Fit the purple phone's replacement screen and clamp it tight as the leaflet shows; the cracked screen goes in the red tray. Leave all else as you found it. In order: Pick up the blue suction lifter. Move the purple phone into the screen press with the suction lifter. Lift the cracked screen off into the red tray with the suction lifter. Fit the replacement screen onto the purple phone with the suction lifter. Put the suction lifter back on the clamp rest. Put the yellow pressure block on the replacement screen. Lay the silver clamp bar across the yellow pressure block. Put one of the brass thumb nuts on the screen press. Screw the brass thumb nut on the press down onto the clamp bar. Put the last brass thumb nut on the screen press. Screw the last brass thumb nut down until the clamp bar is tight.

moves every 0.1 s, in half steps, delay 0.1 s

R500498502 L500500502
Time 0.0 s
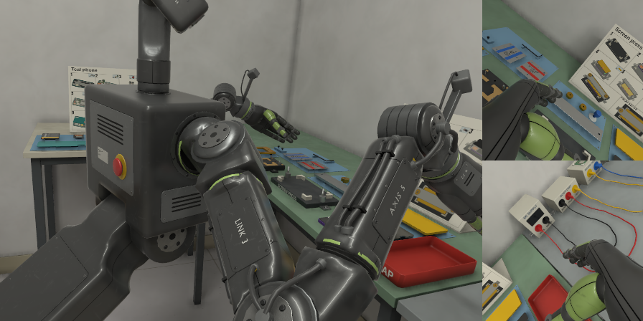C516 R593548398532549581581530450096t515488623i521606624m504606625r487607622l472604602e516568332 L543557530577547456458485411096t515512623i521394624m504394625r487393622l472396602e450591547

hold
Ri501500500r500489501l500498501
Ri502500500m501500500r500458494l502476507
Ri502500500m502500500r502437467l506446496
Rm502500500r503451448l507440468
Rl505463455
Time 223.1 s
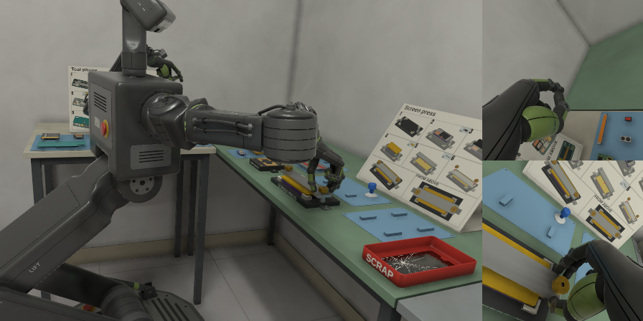C516 R563586498503600499589498546033t515523624i524571625m506571625r490540565l478539557e520536411 L432541652518594529451534420000t533422594i529390621m505460564r490463559l478462555e367566625

R502500500498416502500
R502500500498418502500l500500501
R502500500498418500500i500499500m500499500e502494504
R500500500498416500500t500508499i500496499m500496499r500500499l500500499
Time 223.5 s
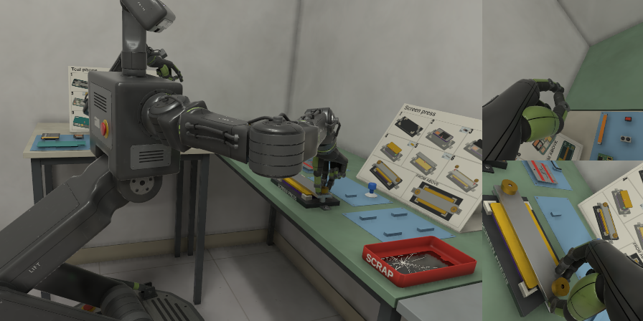C516 R563586498503600500546499589033t515523624i524571625m506571625r490540566l479539559e518538409 L432541652518594529451534420000t533422594i529390621m505460564r490463559l478462555e367566625

R500498500496416500500t500501500i500499500m500499500r500500499l500500501
R500500502496408500500t501511498i500495499m500495498r500500498l500500499
R500500502496396500500t502523493i499488497m500489496r500500497l500501498
R500500502500438500500t504537484i498481494m499482492r500500497l501500497
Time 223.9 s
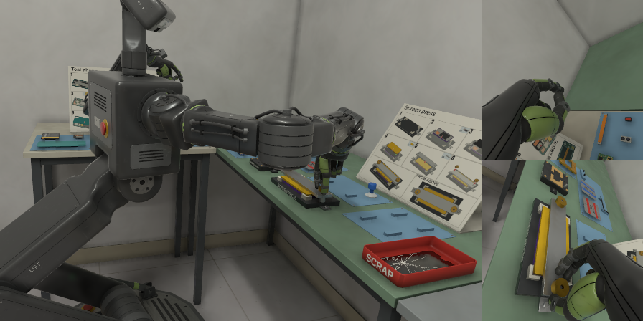C516 R563586497503600499482501598024t517527624i524566625m506567624r490540565l478539559e526534417 L432541652518594529451534420000t533422594i529390621m505460564r490463559l478462555e367566625

R500498506502522500500t502536483r500500497l501501497
R500498504502580500500t500537482i498486495m500484493r500500497
R500498504504594500500t499536483r500500497l500501498
R500498504504590498500t499533485i498487496m500484494r500500497l500500498
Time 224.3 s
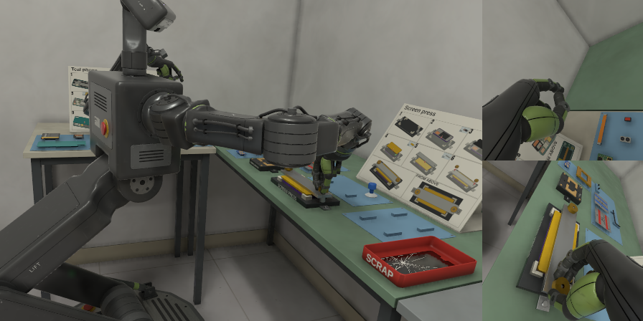C516 R563586497503600500501500600016t520531623i524561623m506564623r490540561l479540555e521537412 L432541652518594529450534420000t533422594i529390621m505460564r490463559l478462555e367566625

R500498504504588498500t499530487i498490496m499485494l500500498
R502498504504586500500t499527489i498492497m499487495r500501498l500501498
R502498502504586500500t499523492i498494498m499489496r500501498l500501498
R502498502504588498500t499520493i499495499
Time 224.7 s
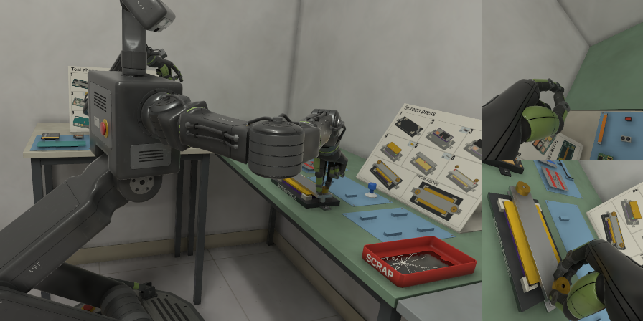C516 R563586498502600500560499580017t517531623i523561624m506565624r490541558l478541553e518538409 L432541652518594529451534420000t533422594i529390621m505460564r490463559l478462555e367566625

R502498502502588498500t499518494r499501499l500501499
R502498500504592500500t499516495i499494498m500489496
R502498500504600500500t499515495r500501499e555464565
R502498498504608500500i499494498r500502499
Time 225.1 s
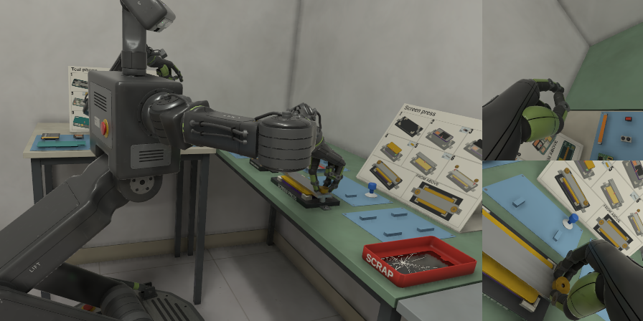C516 R563586498503600500597497525018t517531623i523562625m505566625r490542557l478542551e526534418 L432541652518594529451534420000t533422594i529390621m505460564r490463559l478462555e367566625

R500498498504612500500e561452599
R498498496504614500500t499516495i499493498m500488495
R496498496502614500500t499517494i499492497m500487494e543464602
R496498496502614502500t499510497i499495498m500493497e531460597
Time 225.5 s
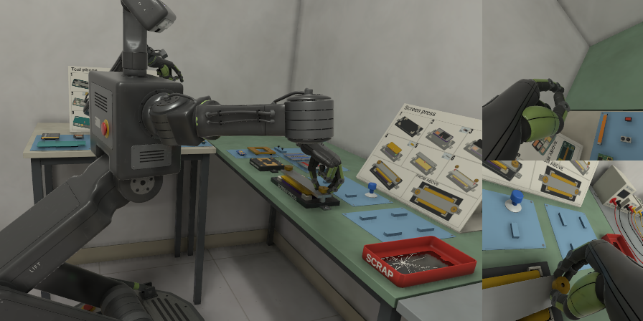C516 R564586498504600501585497447018t517532623i524563625m505566625r490543556l478542551e538526439 L432541652518594529450534420000t533422594i529390621m505460564r490463559l478462555e367566626

R494498496504614502500t499501500i500499500m500499500e518454587
R492496496502574500500t499498500i500502500m500502500e505456554
R492496496500486502500t499496500i499503500m500504500e492474498
R494498496498416502500t499496500i499503500m500504500
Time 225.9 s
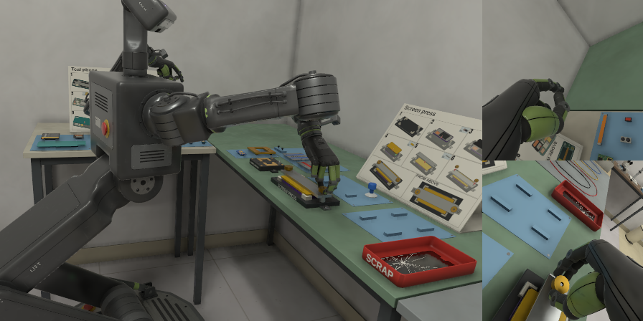C516 R564586498504600499539498408022t518530623i524566625m506569625r490543556l478542551e539518449 L432541652518594529450534420000t533422594i529390621m505460564r490463559l478462555e367566625

R498498496496390502500
R500500498496384502500m499500500
R500500500496384502500t500499500i500500499m500499500
R500500500496388500500t500498500r500499501l500500501e447562390
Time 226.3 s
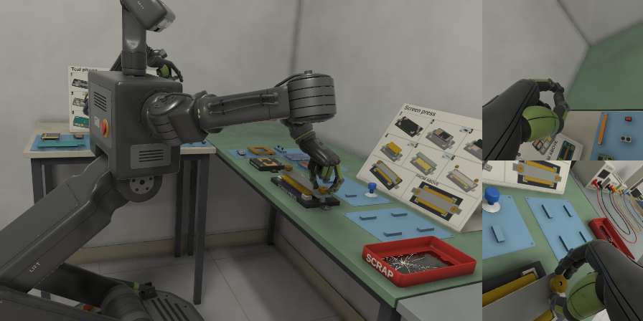C516 R563586498503600500593497464028t517527623i523568625m505571625r490543556l478542551e532523429 L432541652518594529450534420000t533422594i529390621m505460564r490463559l478462555e367566625

R500500500496392500500t499498500i500501500r500498502l500499502
R500500498496398500500t499498500r500498503l500498503
R500498500498406500500t499498501i500502501m501501500r500499506l501498505
R500500500498410502500t499498501r500499505
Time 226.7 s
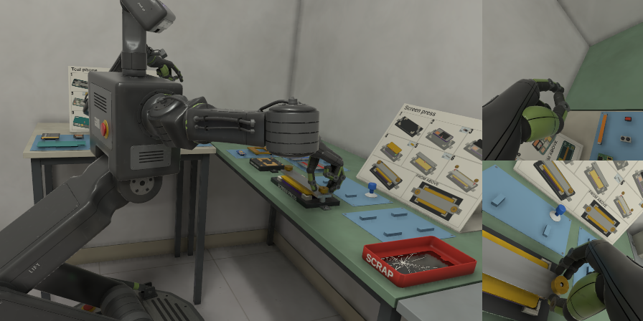C516 R563586498503600499592497540030t516524623i523569625m506571625r490541559l478541554e521535412 L432541652518594529451534420000t533422594i529390621m505460564r490463559l478462555e367566626

R502502500498414502500l500500503
R502500500498416502500t499499500r500500502l500500502
R502498502500418500500t499502500i500498500m500497500r500500503l501499503
R502498502498416500500t500505499m500498499l501499502
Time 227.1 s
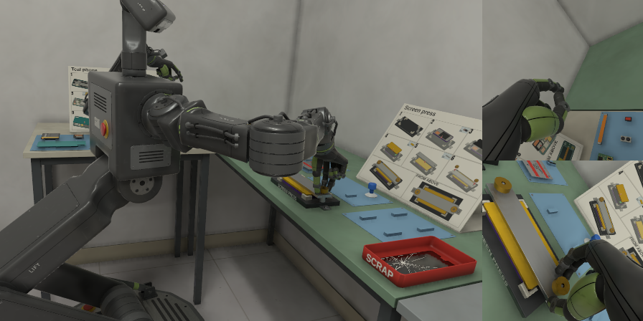C516 R563586498503600499551499586033t516523624i523571625m506571625r490540564l478540558e518538409 L432541652518594529451534420000t533422594i529390621m505460564r490463559l478462555e367566626

R500500500498416500500t500502500m500498500r500500502
R500500500498414500500t500506499i500496499m500497499r500500501
R500500502496402500500t501519495i499490498m499491498r500500498l500500498
R498498504496402500500t503533487i498484495m499485494r500500497
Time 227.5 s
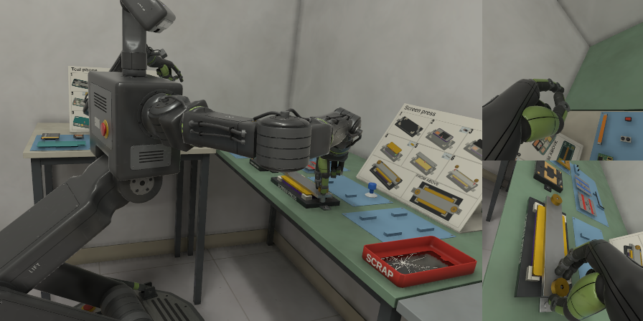C516 R563586497503600500491501600025t516526624i523566625m506567624r490540566l479539560e525535416 L432541652518594529451534420000t533422594i529390621m505460564r490463559l478462555e367566626

R498498506500436500500t503538482i498483494m499484493r500500497l501500497
R500498506500476500500r500500497
R498496506t499537482i498486495m500485494r500500497l501501497
Rt497535484m500486494r500500497
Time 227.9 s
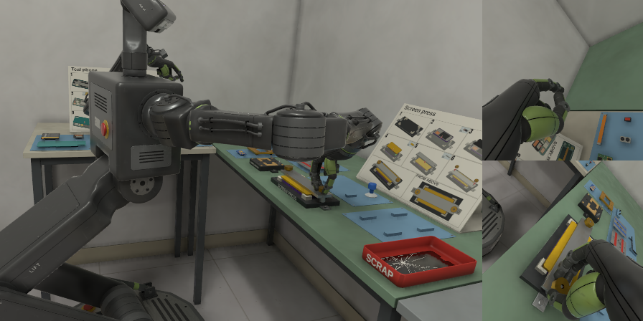C516 R563586497503600500455501589016t521531623i523561624m505563623r490540562l479539556e529534421 L432541652518594529450534420000t533422594i529390621m505460564r490463559l478462555e367566626

R498496506500510500500t496530487i499489496m501488495r500500497l500500498
R500498506502548500500t495527489i499491497m501490496r500501497l500500498
R500498506502586498500t494522492i499495498m501493497l500500498
R500498506504598498500t493519494i499496499m500494498r500501498l500501498
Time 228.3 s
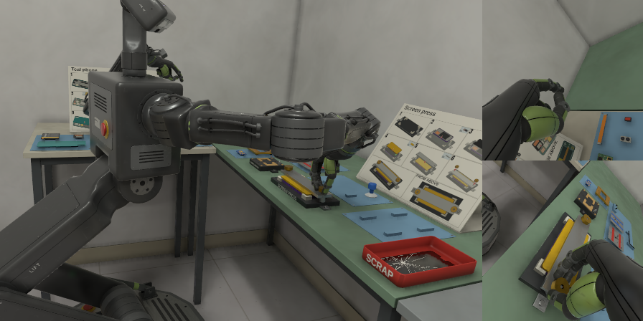C516 R563586497503600500476501597017t520530624i523561624m506564624r490541558l479540553e524536415 L432541652518594529450534420000t533422594i529390621m505460564r490463559l478462555e367566626

R500498506506594498500t495517495i499497499m500494498
R502498504504588498500t497516495i500498499m500494498r499501499l500501499
R504498504504586498500t499516495l500501499
R504498504504586498500t501519494i499496499m499490497r499501499
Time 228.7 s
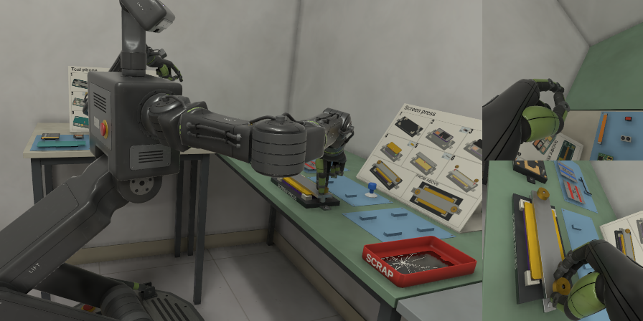C516 R563586497503600499541500591019t514530624i524561624m507566625r490542557l478541552e518539409 L432541652518594529451534420000t533422594i529390621m505460564r490463559l478462555e367566626

R504498502504588498500t501522493i499494499m499489496r500501499
R504498502504592498500t502523492i499493498m499487495r500501499
R504498500504594498500t501521492
R504498500506600498500t501519493m500487495e551468558
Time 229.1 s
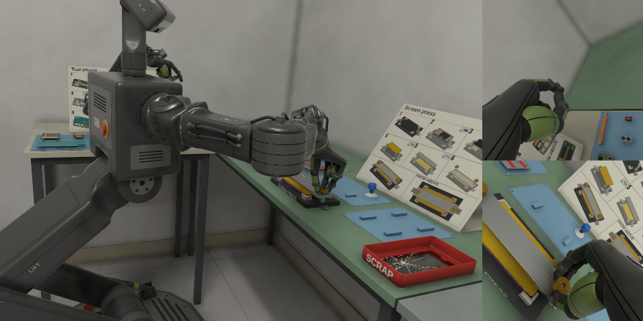C516 R563586498503600499588498548018t516531624i524562624m506567625r490543556l478542551e522537413 L432541652518594529451534420000t533422594i529390621m505460564r490463559l478462555e367566626

R502498498506606500500t500518494m500488495
R502496498504610500500i498494498e563458593
R500496498504614500500t499517494
R498496496504616500500e547466604
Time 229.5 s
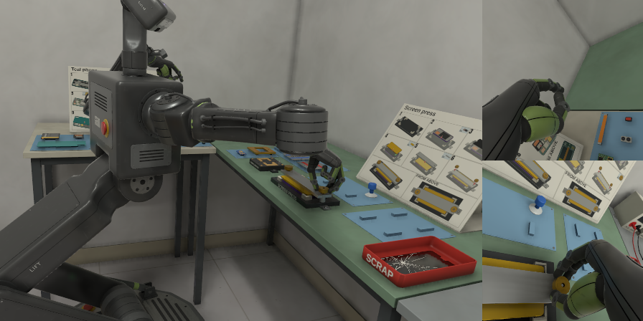C516 R564586498503600501596497472018t516531623i524562625m506567625r490543556l478542551e535529432 L432541652518594529451534420000t533422594i529390621m505460564r490463559l478462555e367566625

R496498496504614500500t500512497i499495499m500492497e533452599
R494496494502614502500t500503499i500498499m500497499e520448589
R492496494502594502500t500498500i500501500m500501500e509454570
R494496496500512502500t498496500i500502500m500503500e495468514
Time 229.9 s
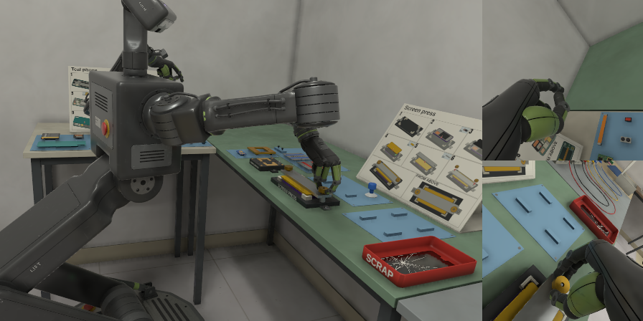C516 R564586498504600500544498410020t518531624i524564625m506568625r490543556l478542551e540520450 L432541652518594529450534420000t533422594i529390621m505460564r490463559l478462555e367566625

R496496496498432502500t498494500i499504500m500505500r500500501
R496498496496394502500t498493501i499504500m500505500r500499502l500499501
R498500498496388500500i499505499m500501500r500498506l501498505
R500502500496386502500i500502500r500499504l500499504
